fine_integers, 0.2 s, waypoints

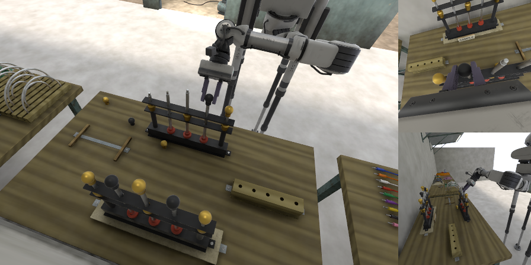R 714 -175 1106, 72 1 -69, 1 -100 0, 29. Base. Camera 1213 -74 1556, -61 -15 -78, -31 95 5
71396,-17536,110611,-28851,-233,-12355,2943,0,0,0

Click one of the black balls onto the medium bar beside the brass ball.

71502,-17564,109521,-28930,-203,-12175,18,-1,-8,-4
